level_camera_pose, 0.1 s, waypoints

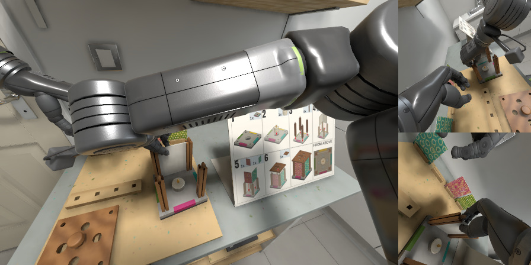R -85 256 272, 33 91 23, -36 -10 93, 1, tips 13 39 125, 23 54 126, 5 55 125, -10 43 56, -22 42 51. L -246 188 247, 17 98 -12, -86 8 -50, 15, tips 15 -32 125, 24 -62 126, 7 -61 126, -10 -40 66, -22 -39 60. Base. Head -10 21. Camera 397, 3 58 81, 100 -5 0
R479564318533591523464490593001t500500500i500500500m500500500r500500500l500500500 L439547312517598488414508450015t500500500i500500500m500500500r500500500l500500500 B500500500 E500500

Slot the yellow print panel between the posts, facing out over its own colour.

R479563318534591523463490592003t500499500i500501500m500502500r500499501 L441548316517598490419508442015r500500499
